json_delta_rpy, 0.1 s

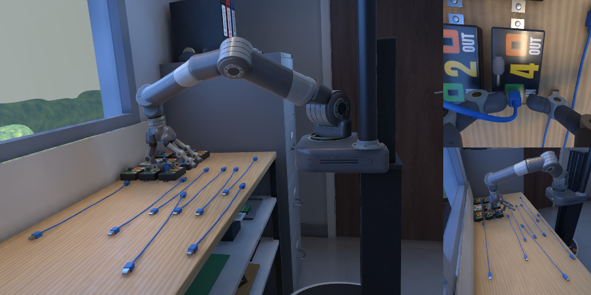R 655 102 43, -10 -7 -99, -99 -3 10, 23, tips 0 -24 158, 30 125 157, 0 22 160, -30 124 157. Base. Camera -11 1330 378, 33 -92 -19, -94 -32 -9

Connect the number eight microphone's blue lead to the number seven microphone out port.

{"arm": {"grip": 0.14, "thumb": {"thumb_x": 0.0, "thumb_y": 2.5, "thumb_z": -0.3}, "middle": {"middle_x": 0.0, "middle_y": -2.8, "middle_z": 0.2}}}
